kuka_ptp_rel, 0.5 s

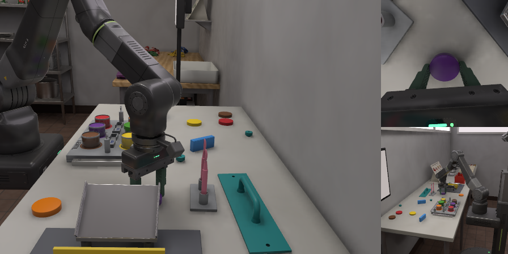R joints 31 49 76 0 55 13, 508 -340 880, 0 0 -100, -69 -72 0, 58. Torso joints 453. Base. Camera 558 -970 1268, 6 94 -33, 100 -5 4

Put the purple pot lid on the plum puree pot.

PTP_REL {A1 -3.12, A2 -11.86, A3 5.93, A4 -0.01, A5 5.94, A6 3.14}
GRIP(54.5)
